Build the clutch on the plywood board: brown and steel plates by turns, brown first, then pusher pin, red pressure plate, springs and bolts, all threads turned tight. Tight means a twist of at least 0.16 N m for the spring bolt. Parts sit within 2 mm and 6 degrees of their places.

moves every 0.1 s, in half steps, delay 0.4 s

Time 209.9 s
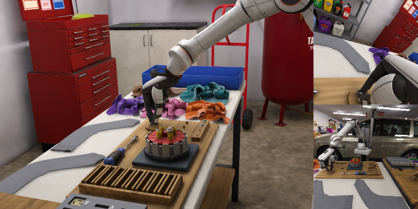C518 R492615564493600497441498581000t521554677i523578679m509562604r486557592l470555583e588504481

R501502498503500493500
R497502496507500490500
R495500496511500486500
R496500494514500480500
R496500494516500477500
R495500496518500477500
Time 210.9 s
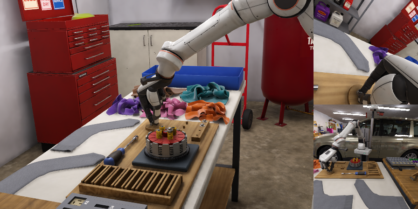C518 R492616564513599510441499581000t521554677i523577679m509562604r486557592l470555583e582507478

hold
R501498498503500499500t500501500
Ri500501500
Ri500499500
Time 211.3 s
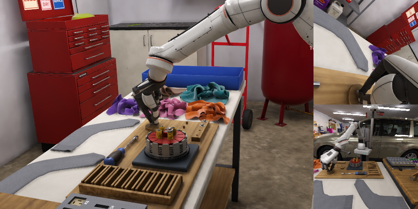C518 R491616564524596518441499581000t521554677i523577679m509562604r486557592l470555583e579509476

hold
Rt500501500
R502496501499500502500i500498499
R504494502495500506500
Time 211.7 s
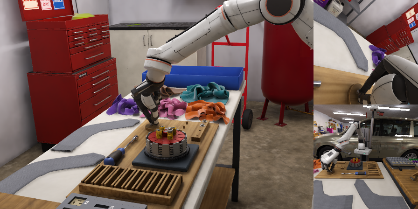C518 R491616563525595520441499580000t521554677i523578679m509562604r486557592l470555583e578510476

R507494503489500514500
R509494504481502524500t500499499i499504500m500500501r500500502l500500501
R512496503478502532500t500499500
R513496506478502532500m500500501
